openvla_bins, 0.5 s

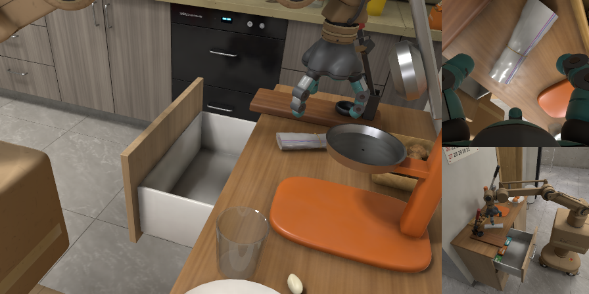R 198 -91 721, -7 83 55, 9 56 -82, 106, tips 0 -63 120, 55 32 120, -55 32 120. Camera 666, 6 -83 -55

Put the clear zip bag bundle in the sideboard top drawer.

132 147 138 128 128 128 204 128 128 128 128 128 128 128 128 128
